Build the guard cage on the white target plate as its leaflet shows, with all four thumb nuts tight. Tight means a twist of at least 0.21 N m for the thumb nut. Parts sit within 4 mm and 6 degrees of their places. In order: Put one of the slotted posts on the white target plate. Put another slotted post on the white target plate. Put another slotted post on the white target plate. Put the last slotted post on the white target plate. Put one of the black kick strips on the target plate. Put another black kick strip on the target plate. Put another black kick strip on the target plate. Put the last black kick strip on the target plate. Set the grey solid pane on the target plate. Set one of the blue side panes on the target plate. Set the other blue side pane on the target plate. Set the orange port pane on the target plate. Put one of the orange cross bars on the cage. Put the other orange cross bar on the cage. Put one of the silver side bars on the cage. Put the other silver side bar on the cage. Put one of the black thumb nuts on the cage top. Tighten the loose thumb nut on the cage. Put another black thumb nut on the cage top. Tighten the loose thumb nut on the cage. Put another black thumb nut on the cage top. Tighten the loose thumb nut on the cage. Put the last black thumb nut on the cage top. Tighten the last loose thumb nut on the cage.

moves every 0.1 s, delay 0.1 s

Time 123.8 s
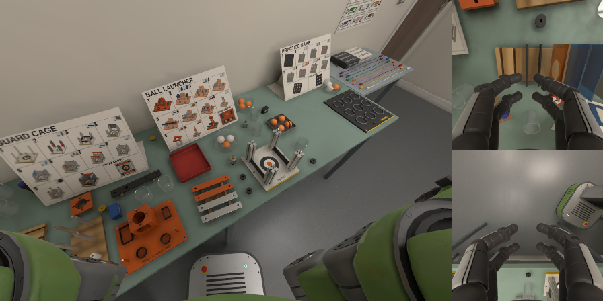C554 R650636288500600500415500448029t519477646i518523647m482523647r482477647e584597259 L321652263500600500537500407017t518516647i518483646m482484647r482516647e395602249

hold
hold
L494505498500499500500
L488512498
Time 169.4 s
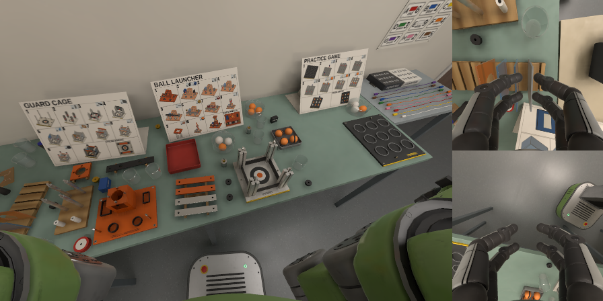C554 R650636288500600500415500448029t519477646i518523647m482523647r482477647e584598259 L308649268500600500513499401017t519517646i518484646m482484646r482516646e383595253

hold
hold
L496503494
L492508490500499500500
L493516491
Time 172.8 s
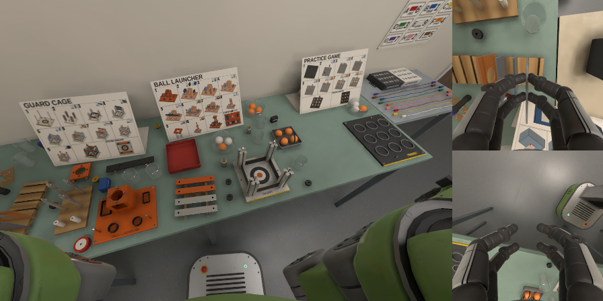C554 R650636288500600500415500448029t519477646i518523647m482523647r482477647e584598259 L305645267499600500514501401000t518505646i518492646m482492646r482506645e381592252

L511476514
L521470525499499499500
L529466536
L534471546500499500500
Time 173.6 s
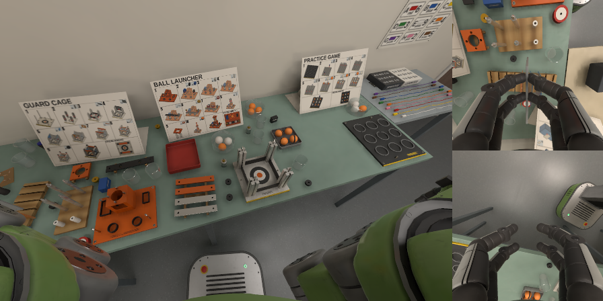C554 R650636288500600500415500448029t519477646i518523647m482523647r482477647e583598259 L323624292499600500517500401000t518505646i518492646m482493646r482506645e393582264

L539495555501499499500e518497524
L541496553e518499524
L543496552e519499524
L545497549500499500500e520497523
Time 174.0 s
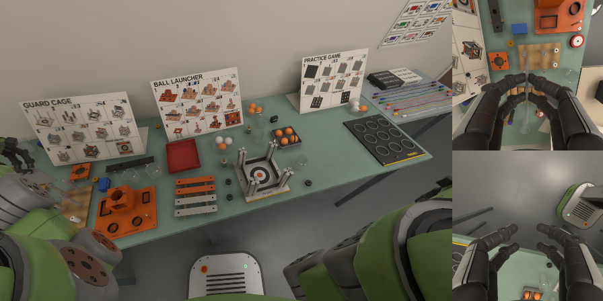C554 R650635288500600500415500448029t519477646i518523647m482523647r482477647e584597259 L342622319500600500518500402000t518505646i518492646m482493646r482506645e401582274

L547497547e520499522
L549496544e521500521
L551496542501499499500
L553496539i500534478
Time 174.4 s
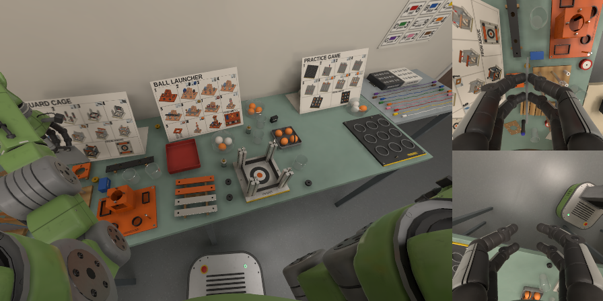C554 R650636288500600500415500448029t519477646i518523647m482523647r482477647e583597259 L359622337499600499519499402000t518505646i518492646m482493646r482506645e411582284

Re500499500 L556497536e524501518
L558497532e525502516
L559497529e526498514
L560497526500499499500e527499513
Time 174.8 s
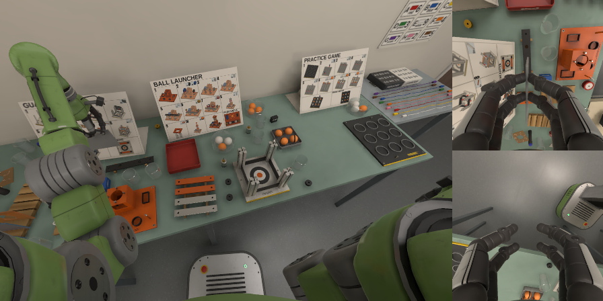C554 R650636288500600500415500448029t519477646i518523647m482523647r482477647e583597259 L387620356500600500520500402000t518505646i518492646m482493646r482506645e422581291

L562498523e527500512
L563497520e528499511
L564496516
L565497512501499500500e529498506
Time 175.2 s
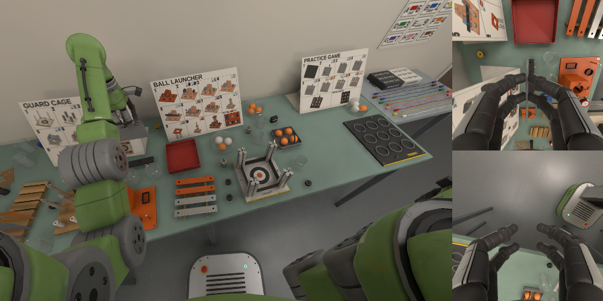C554 R650636288500600500415500448029t519477646i518523647m482523647r482477647e583597259 L414620367500600500521500402000t518505646i518492646m482493646r482506645e434581296

L565497509e529499505
L565497505e529498504
L566497502500500499500e529499503
L566497498500499499500e530500502
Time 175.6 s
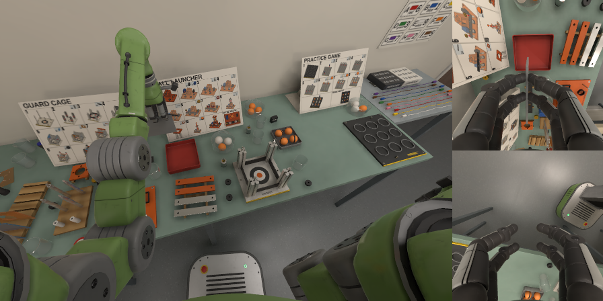C554 R650636288500600500415500448029t519477646i518523647m482523647r482477647e583597259 L442618371499600500522500402000t518505646i518492646m482493646r482506645e447580298

L565496495e529498501
L565496492e529497499
L565497489500499499500e530498498
L564496486e530498498
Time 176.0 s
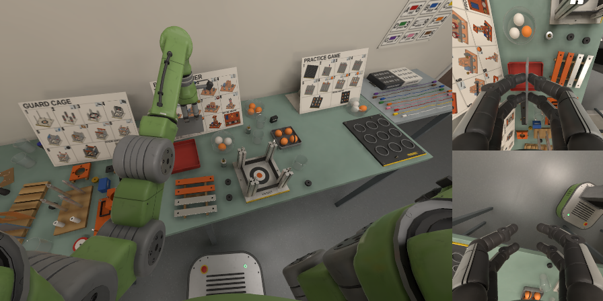C554 R650636288500600500415500448029t519477646i518523647m482523647r482477647e583597259 L472617370500600500523500403000t518505646i518492646m482493646r482506645e460579297

L564496484r500470481e530497498
L564496483500499499500e531496498
L564495483e532495499
L564496484500499499500e533494501
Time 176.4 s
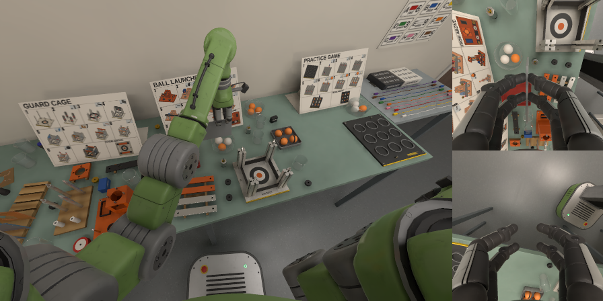C554 R650636288500600500415500448029t519477646i518523647m482523647r482477647e583597259 L500616364500600500524500403000t518505646i518492646m482493646r482506645e473578296

L563497484
L560498486500499500500
L554498489501498500500
L538499492501499499500
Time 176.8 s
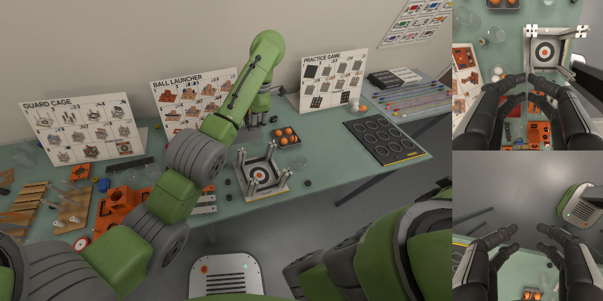C554 R650636288500600500415500448029t519477646i518523647m482523647r482477647e582597259 L525615358500600499525499403000t518505646i518492646m482493646r482506645e488574296

L521501495
L507508498
L501516499e502516501
L498519499e500519501
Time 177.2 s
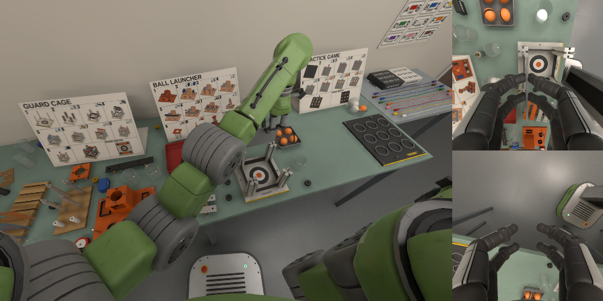C554 R649636288500600500415500448029t519477646i518523647m482523647r482477647e582597259 L540617355499600500527500404000t518505646i518492646m482493646r482506645e494572296

Re502500501 L498517499e500516500
L499509499i500534477
hold
hold
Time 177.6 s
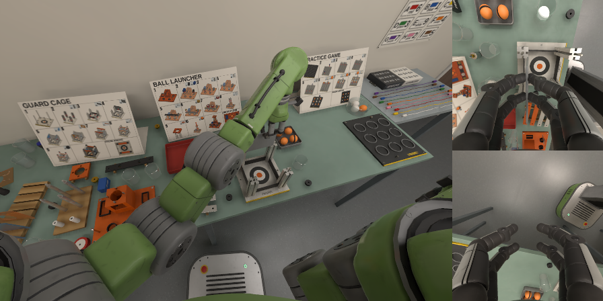C554 R650635288500600500415500448029t519477646i518523647m482523647r482477647e582597259 L540623355500600500527500404000t518505646i518492646m482493646r482506645e494578296

hold
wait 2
L498499499
L497499498
L497499498
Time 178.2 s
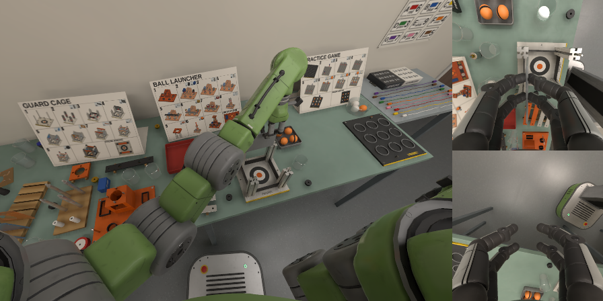C554 R650635288500600500415500448029t519477646i518523647m482523647r482477647e582597259 L540623356500600500526500404000t518505646i518492646m482493646r482506645e494578296

hold
hold
hold
L499500500
L498500502
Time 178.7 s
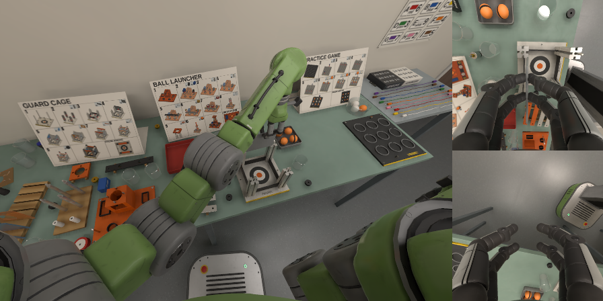C554 R650635288500600500415500448029t519477646i518523647m482523647r482477647e582597259 L540623356500600500526500404000t518505646i518492646m482493646r482506645e494579296

L497500503501501500500
L498500503
L498501503501501500500
L497501504501502500500
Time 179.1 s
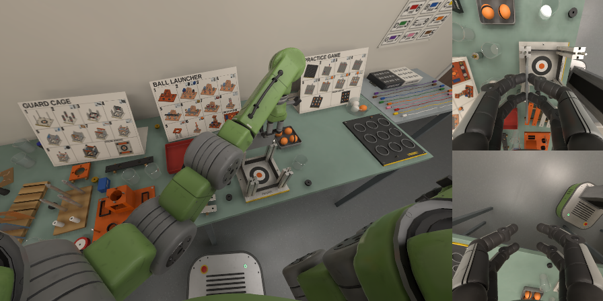C554 R650635288500600500415500448029t519477646i518523647m482523647r482477647e582597259 L539624357500600500526500403000t518505646i518492646m482493646r482506645e494579297

L497502502
L498504500
L499504499
L499504498
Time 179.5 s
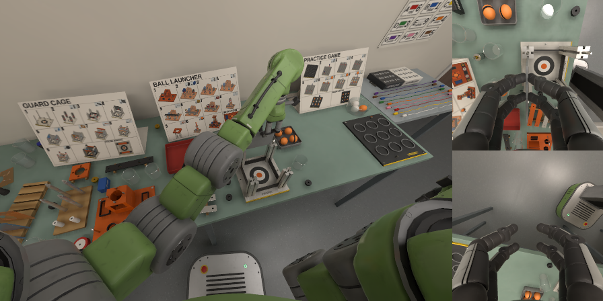C554 R650635288500600500415500448029t519477646i518523647m482523647r482477647e582597259 L539625359500600501524501403000t518505646i518492646m482493646r482506645e494580297

L499504498
L499504498i500535476r500471482
L499502499
hold
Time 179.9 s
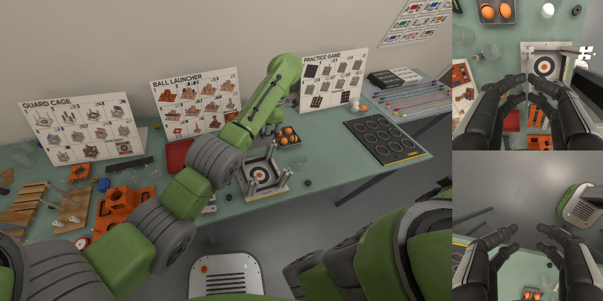C554 R650635288500600500415500448029t519477646i518523647m482523647r482477647e582597259 L539628359500600501524501403000t518505646i518492646m482493646r482506645e494581297

hold
hold
L498504498
L498511498
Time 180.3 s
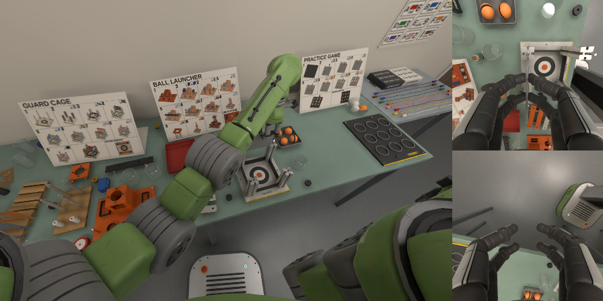C554 R650635288500600500415500448029t519477646i518523647m482523647r482477647e582597259 L539628359500600501524501403000t518505646i518492646m482493646r482506645e494581297

L499523498
L499532498
L499536499
L499535499
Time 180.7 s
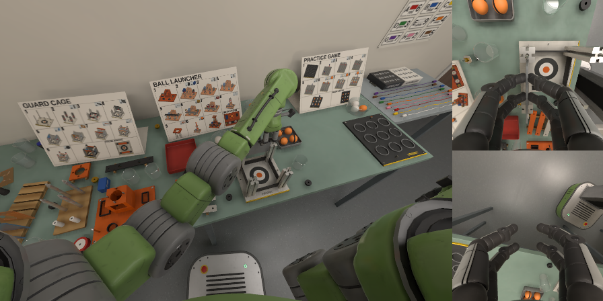C554 R650635288500600500415500448029t519477646i518523647m482523647r482477647e582597259 L539639359500600501524501403000t518505646i518492646m482493646r482506645e493587297

L499526499
L498516498
L498506498
L499501498
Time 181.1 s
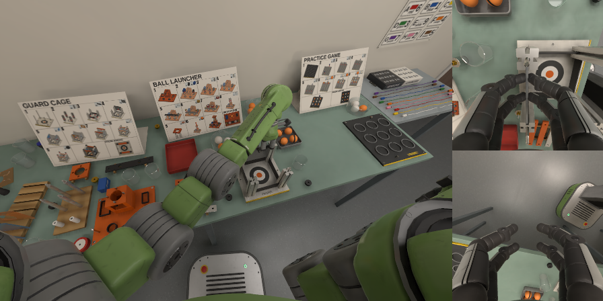C554 R650635288500600500415500448029t519477646i518523647m482523647r482477647e582597259 L539649359500600501524501403000t518505646i518492646m482493646r482506645e493594296

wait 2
Lt500483491i500528484m500525486r500477488
L499500499t500494497i500510495m500509496r500492496
Lt500501500i500499500m500499500r500501500
Lt500501500i500499500m500499500
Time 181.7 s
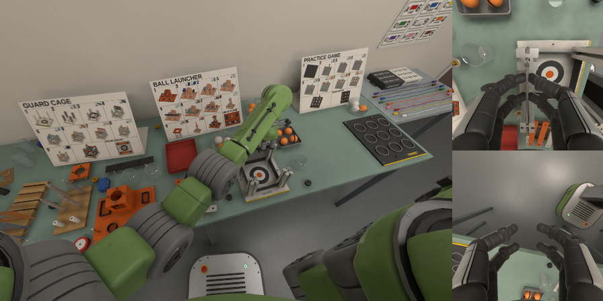C554 R650635288500600500415500448029t519477646i518523647m482523647r482477647e582597259 L539649359500600501524501403000t518506646i518492646m482492646r482507646e493594296

Lt500501500i500499500m500499500r500501500
L499499498t500502500i500499500m500498500r500502500
L499491498t500506500i500495500m500495500r500506500e501498502
L499481499t500509500i500492500m500493500r500508500e501493501
L499474499t500507500i500495500m500495500e502487503
